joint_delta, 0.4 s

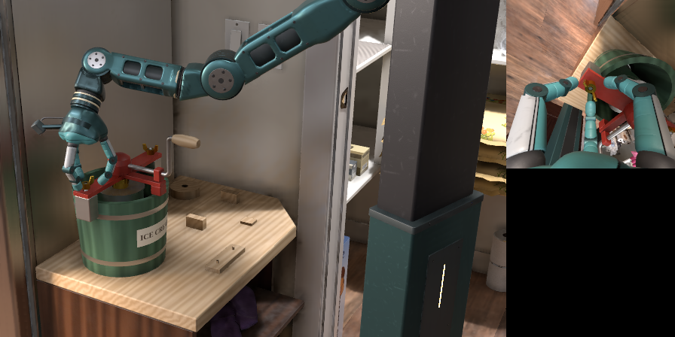R joints -42 48 51 38 -85 110, 453 430 249, 0 0 -100, 41 -91 0, 46, tips 0 -31 152, 28 16 152, -27 15 152. Torso joints 820. Base. Camera -929 1229 941, 67 -63 -39, -67 -74 2

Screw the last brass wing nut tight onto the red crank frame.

R516515473504499480499t500500500i500500500m500500500 B500500500
